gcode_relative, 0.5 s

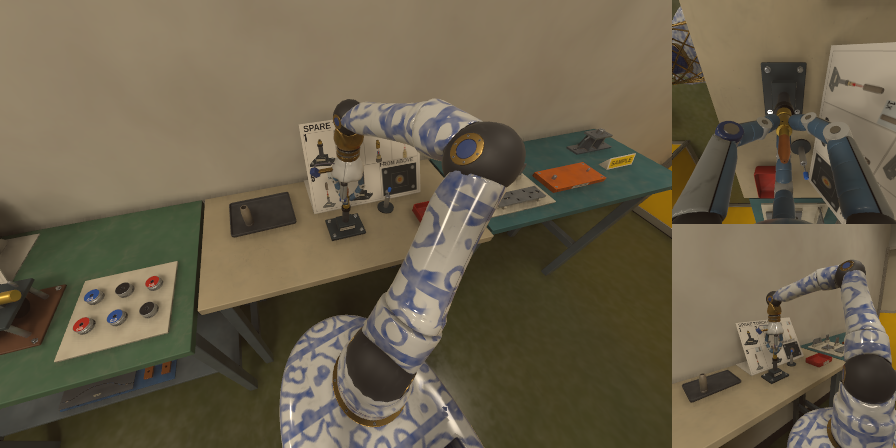R 479 -190 143, 0 -1 -100, 72 -69 1, 12, tips 0 -14 146, 12 8 146, -12 7 147. Base. Camera 7 112 677, 56 -32 -76, -49 -87 0

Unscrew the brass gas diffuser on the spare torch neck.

G91 G1 X0.2 Y0.3 Z-1.2 A0.5 B0.7 C58.2 S0.3
